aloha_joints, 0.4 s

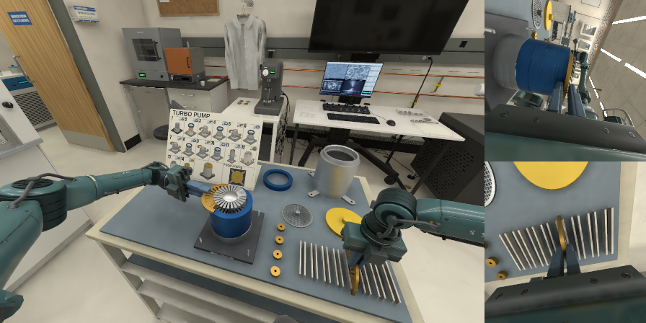R joints 91 52 -111 111 -97 70 65, 414 -220 65, 1 1 -100, -8 -100 -1, 7. L joints 69 45 -97 54 -1 92 -27, 490 203 159, -22 -98 -1, -1 -1 100, 11. Torso joints 462. Base. Head 11 34. Camera 116 18 548, 81 16 -57, 20 -98 0
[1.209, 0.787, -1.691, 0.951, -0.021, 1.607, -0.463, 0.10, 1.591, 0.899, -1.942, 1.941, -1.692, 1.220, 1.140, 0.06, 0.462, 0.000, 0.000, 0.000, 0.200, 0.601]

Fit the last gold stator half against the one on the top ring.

[1.207, 0.784, -1.690, 0.944, -0.021, 1.611, -0.465, 0.19, 1.594, 0.901, -1.940, 1.944, -1.690, 1.223, 1.140, 0.00, 0.462, 0.000, 0.000, 0.000, 0.200, 0.601]
